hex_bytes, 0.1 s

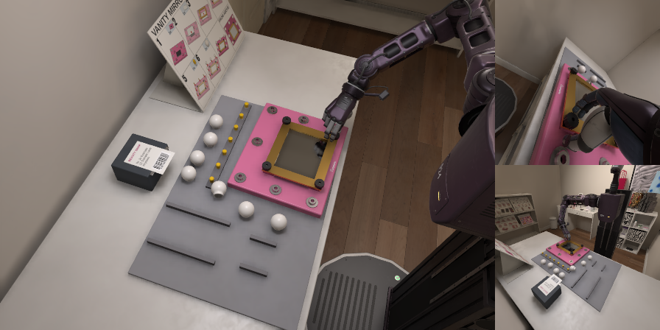R 292 879 738, -9 99 -11, -63 -14 -77, 38, tips 12 14 104, 20 65 105, 5 64 105, -8 34 55, -18 33 50. Base. Camera 943, 3 82 57, 100 -4 0

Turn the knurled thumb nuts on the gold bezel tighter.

8068087CA7FD7FC80E85F800800800800800800800800800800800800800800800800800800
